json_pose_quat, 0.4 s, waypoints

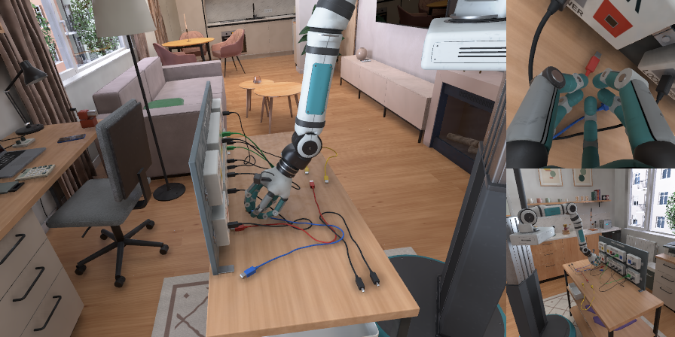R 530 403 863, 51 35 -79, 35 -92 -19, 20, tips 0 -19 146, 17 -6 145, 10 14 145, -11 15 145, -17 -6 145. Base. Camera 146 1029 1410, 45 -75 -48, -88 -47 -9
{"arm": {"position": [0.530, 0.403, 0.863], "rotation": [0.145, -0.935, -0.139, -0.292], "gripper": 0.020, "thumb": [0.000, -0.019, 0.146], "index": [0.017, -0.006, 0.145], "middle": [0.010, 0.014, 0.145], "ring": [-0.011, 0.015, 0.145], "little": [-0.017, -0.006, 0.145]}, "base": [0.000, 0.000, 0.000]}

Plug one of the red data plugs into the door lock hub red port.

{"arm": {"position": [0.541, 0.411, 0.851], "gripper": 0.025, "thumb": [0.000, -0.021, 0.147], "index": [0.019, -0.006, 0.147], "middle": [0.012, 0.016, 0.146], "ring": [-0.012, 0.017, 0.147], "little": [-0.019, -0.007, 0.147]}}
